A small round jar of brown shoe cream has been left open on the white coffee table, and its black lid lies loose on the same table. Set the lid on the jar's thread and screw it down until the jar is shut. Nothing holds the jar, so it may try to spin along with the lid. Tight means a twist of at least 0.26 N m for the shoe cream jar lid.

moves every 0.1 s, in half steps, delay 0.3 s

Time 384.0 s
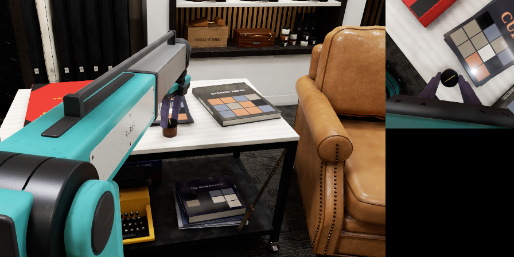C529 R489659540489599509563500577054e493587509

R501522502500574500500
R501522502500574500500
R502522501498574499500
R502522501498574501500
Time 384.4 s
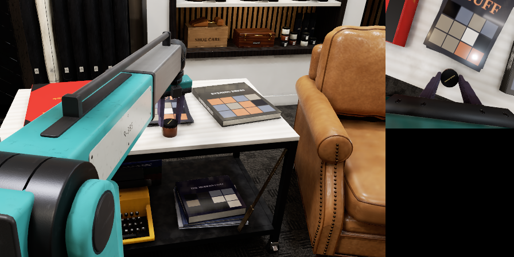C529 R489659540496599513594500534054e490587506

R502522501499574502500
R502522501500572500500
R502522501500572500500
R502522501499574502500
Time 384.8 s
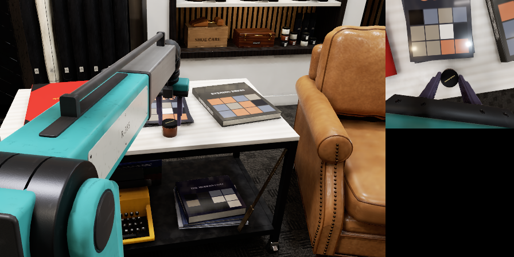C529 R490659540503599514598500480054e486587506

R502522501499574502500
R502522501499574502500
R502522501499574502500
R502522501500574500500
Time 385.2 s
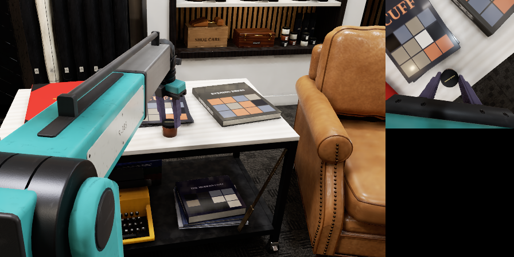C529 R490660540509599510575500433054e482588508

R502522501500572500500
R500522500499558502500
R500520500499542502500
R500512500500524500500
